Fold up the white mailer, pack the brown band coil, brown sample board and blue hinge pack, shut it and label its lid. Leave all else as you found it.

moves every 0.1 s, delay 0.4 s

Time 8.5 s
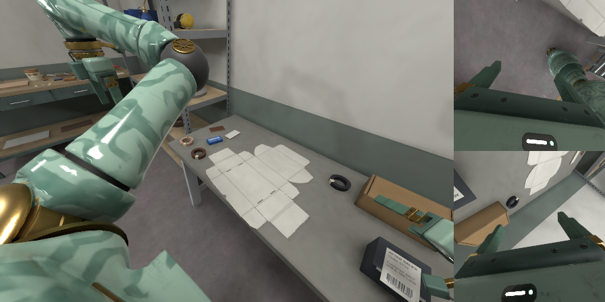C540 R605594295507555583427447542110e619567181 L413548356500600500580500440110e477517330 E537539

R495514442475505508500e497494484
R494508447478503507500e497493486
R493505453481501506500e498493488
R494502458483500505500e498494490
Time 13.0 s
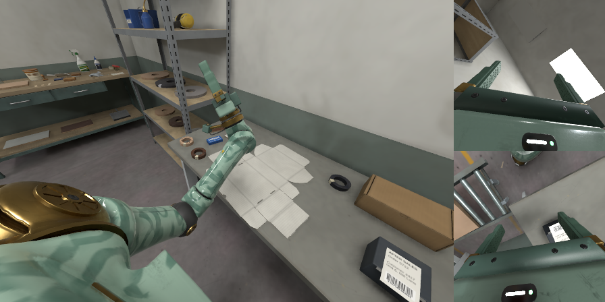C540 R603610235496600507450492586110e616559160 L489526363464416541496458409110e464608301 E537539

L574552473491531537500e475497506
L569554472490529536500e484493512
L564551473491527535500e493489518
L559547473492525534500e502486524
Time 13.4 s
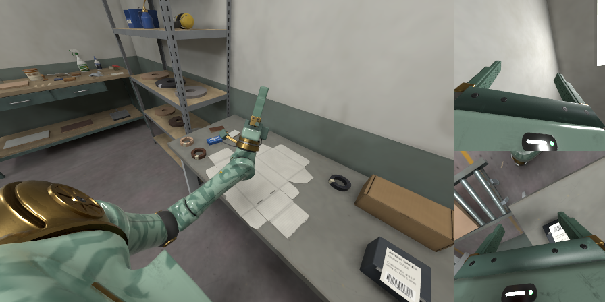C540 R603610235496600507450492586110e616559160 L526540356534418546483446417110e451612297 E537539

L552543473493523533500e508483528
L543541471495522533500
L531541473496520533500e511479527
L520542474498518534500e511478526
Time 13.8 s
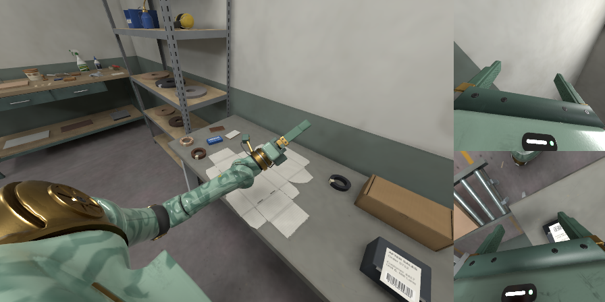C540 R603610235496600507450492586110e616559160 L554562345583454531485427433110e445610300 E537539

L510542476499517534500e510477525
L500540480500516533500e509476524
L491537485501514531500e508476522
L483535489503513531500e508476521
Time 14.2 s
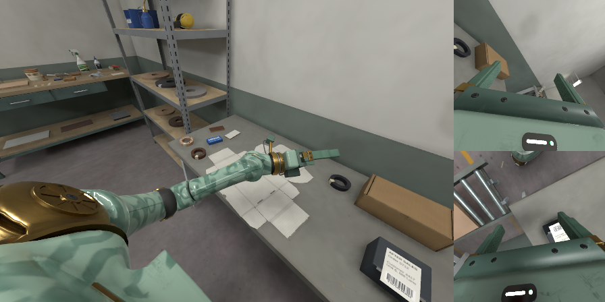C540 R603610235496600507450492586110e616559160 L571580333600499506502419442110e449604311 E537539

L478532494504511530500e507477519
L473527499504510528500e507477517
L470522503505509527500e506477515
L468517506506508526500e506478513
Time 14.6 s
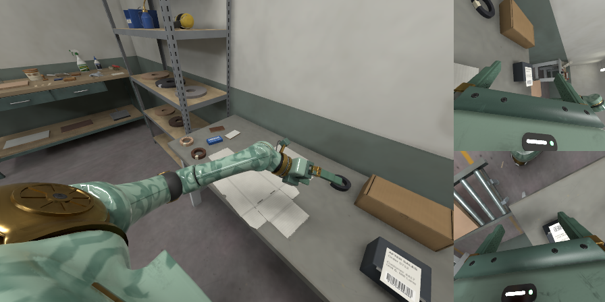C540 R603610235496600507450492586110e616559160 L570597325589543485526425439110e452595320 E537539

L468513509507507524500e505480512
L468510512507507521500e504481511
L469506514506506520500e503482510
L471502515506505518500e504482508
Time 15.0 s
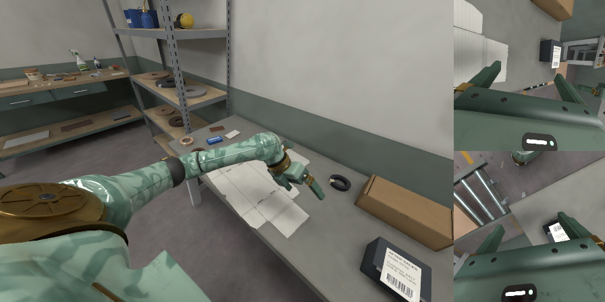C540 R603610235496600507450492586110e616559160 L558608325563575478543443430110e454586326 E537539

L473500515506504516500e503484507
L475498515506504514500e502485506
L478498514506504513500e502488505
L481496512505503511500e502489504
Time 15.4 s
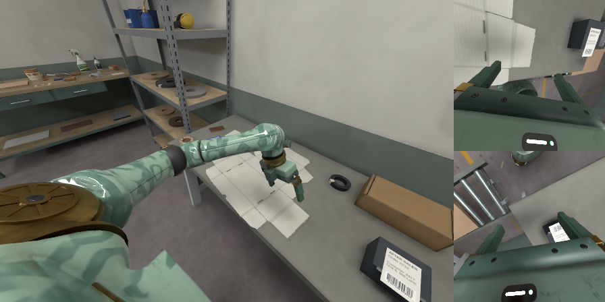C540 R603610235496600507450492586110e616559160 L545612329535592481551464422110e456578331 E537539

L484496511504503509500e502491504
L486496510504502508500e501492503
L489497508503502506500
L492497505502501504500
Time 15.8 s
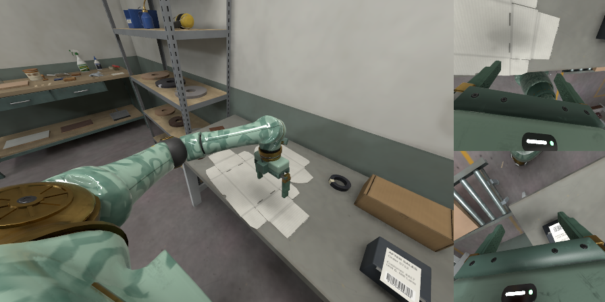C540 R603610235496600507450492586110e616559160 L535612336516598488551481416110e456572333 E537539

L495498503502501503500
hold
L500499500500500500500
L500500500
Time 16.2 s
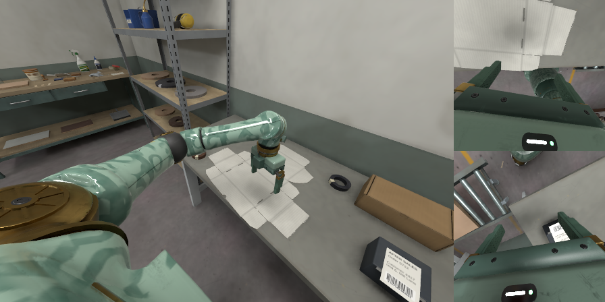C540 R603610235496600507450492586110e616559160 L530610339506599492550490414110e457569335 E537539

hold
hold
B501501500
B503505501
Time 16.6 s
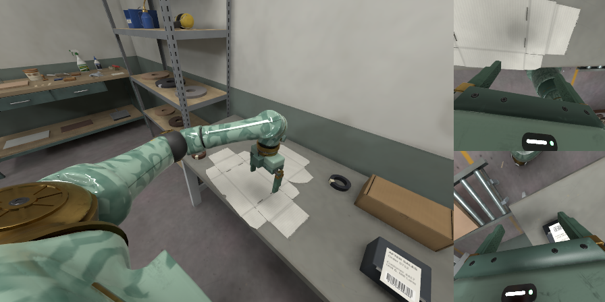C540 R603610235496600507450492586110e616559160 L529610340504600493550492414110e457568335 E537539

B507510502
B510514503
B514519503
B516523504
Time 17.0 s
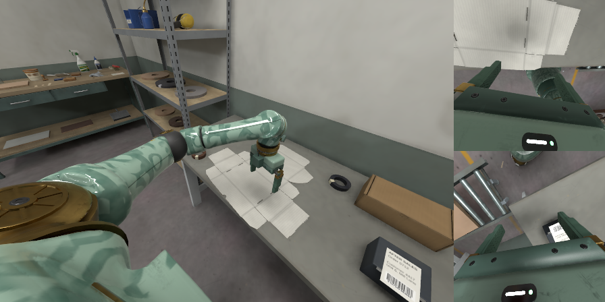C540 R603610235496600507450492586110e616559160 L529610340504600493550492414110e457568335 E537539

B519527504
B522531505
B524534506
B526537507
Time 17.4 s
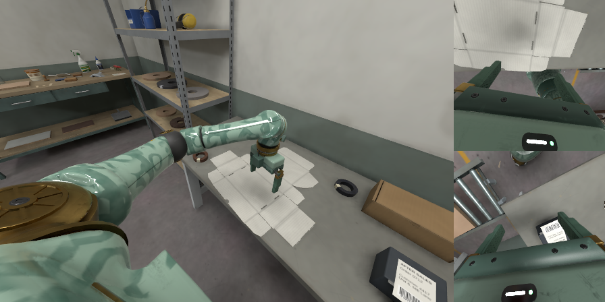C540 R603610235496600507450492586110e616559159 L529610340504600493550492414110e457568334 E537539

B527539507
B528540507
B528541507
B529541507
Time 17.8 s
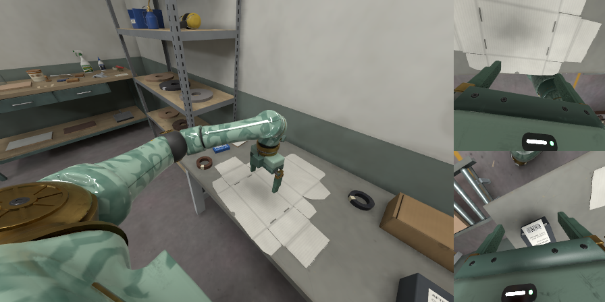C540 R603610235496600507450492586110e616559160 L529610340504600493550492414110e456568335 E537539

B529541507
B528541507
B527539506
L499499499 B526537506
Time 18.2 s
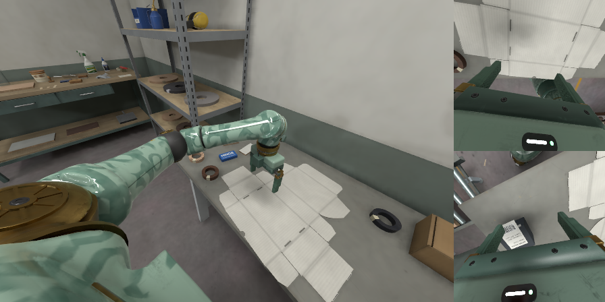C540 R603610235496600507450492586110e616559157 L529610340504600493550492414110e458568333 E537539

B524534506
B522531506
B519527505
B516523504
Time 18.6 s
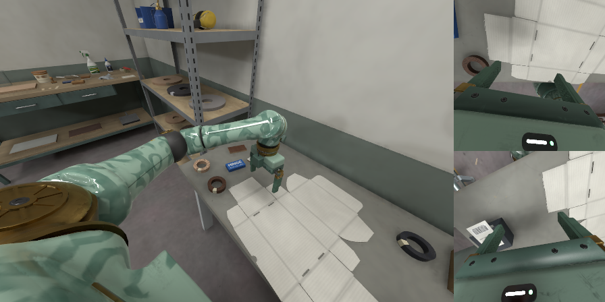C540 R604610235496600507450492586110e617559157 L529610340504600493550492414110e458568333 E537539

B513519503
B511515502
B507510502
B503505501
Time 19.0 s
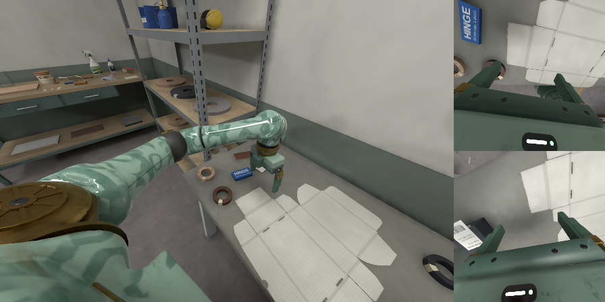C540 R603610235496600507450492586110e616559158 L529610340504600493550492414110e457568333 E537539

hold
hold
hold
hold
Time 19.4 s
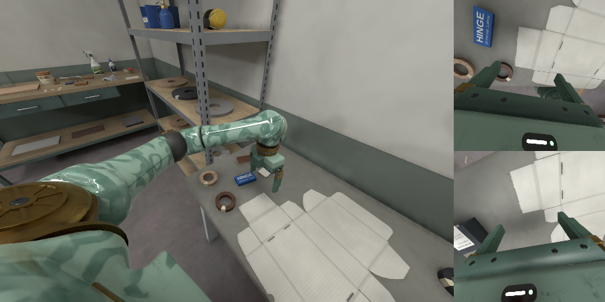C540 R603610235496600507450492586110e616559159 L529610340504600493550492414110e457568334 E537539

hold
hold
hold
E488508
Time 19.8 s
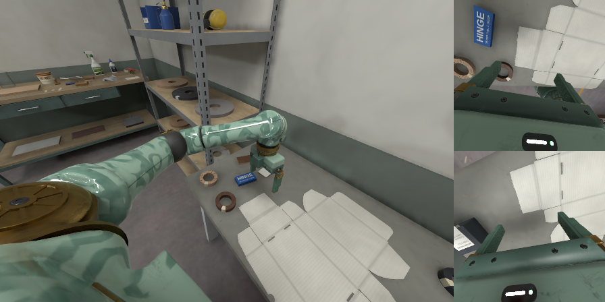C540 R603610235496600507450492586110e616559160 L529610340504600493550492414110e456568335 E537539

E461525
E428546
E402562
E395566
E411556
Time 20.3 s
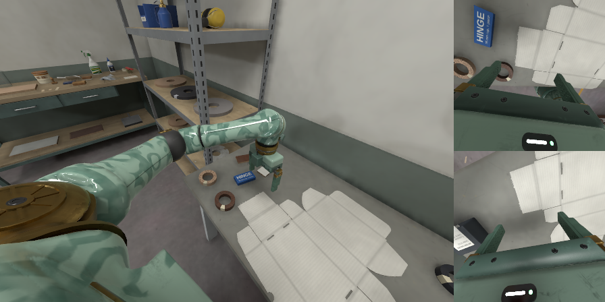C541 R603609240496600507446492584110e619559166 L524609342504600493554492416110e452567333 E534541

E443536
hold
hold
hold
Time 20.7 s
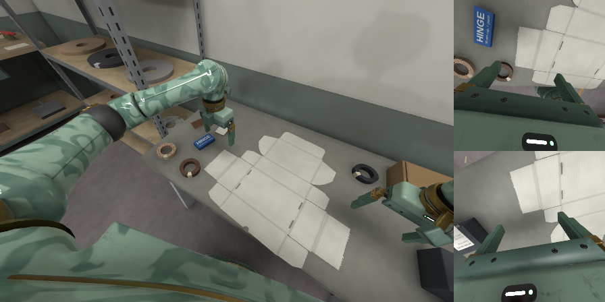C554 R591604279494600505420492560110e632554214 L482604346507600495580492440110e417562314 E514554

hold
hold
hold
R497521494500500500460 L498521500500499500460
